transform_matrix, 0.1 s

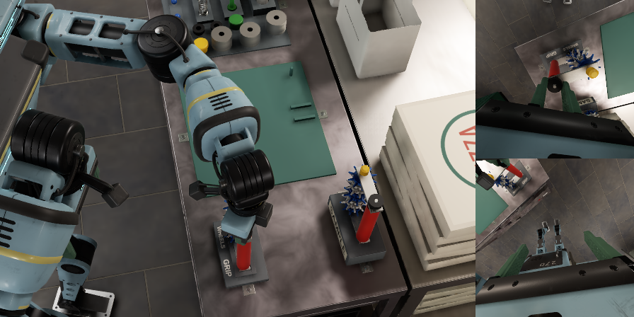R 336 -145 403, 0 0 -100, 0 -100 0, 110. L 562 -10 172, -1 0 -100, 18 98 0, 27. Base. Camera 658 -548 1334, -10 51 -86, 98 21 0
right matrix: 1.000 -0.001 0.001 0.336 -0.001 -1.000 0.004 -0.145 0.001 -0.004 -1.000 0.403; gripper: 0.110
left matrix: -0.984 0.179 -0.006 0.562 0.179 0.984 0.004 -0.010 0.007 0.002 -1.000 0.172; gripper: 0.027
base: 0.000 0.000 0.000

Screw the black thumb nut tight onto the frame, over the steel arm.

left matrix: -0.968 0.251 -0.006 0.563 0.251 0.968 0.008 -0.010 0.008 0.007 -1.000 0.172; gripper: 0.000
